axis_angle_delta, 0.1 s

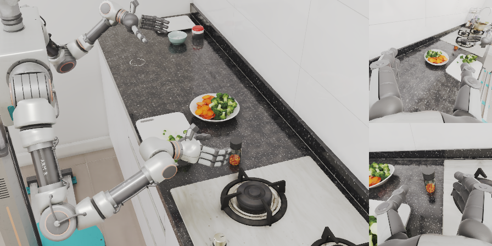R 602 -368 984, 94 17 -29, 18 -98 -1, 95, tips 0 -57 145, 23 56 146, 0 56 146, -23 56 146. L 568 225 1134, 64 -73 -24, -75 -66 -1, 126, tips 0 76 145, 23 -74 147, 0 -74 147, -23 -74 147. Base. Camera 137 -1445 1934, 25 77 -59, 95 -32 -1

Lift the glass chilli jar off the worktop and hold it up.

right position: 0.7 0.1 -0.8; rotation: -0.56 0.45 -0.70 0.1; gripper: 9.5; thumb: 0.0 0.0 -0.1; index: 0.0 0.0 0.0; middle: 0.0 0.0 0.0; ring: 0.0 0.0 0.0
left position: 0.0 0.0 0.0
base: 0.0 0.0 0.0
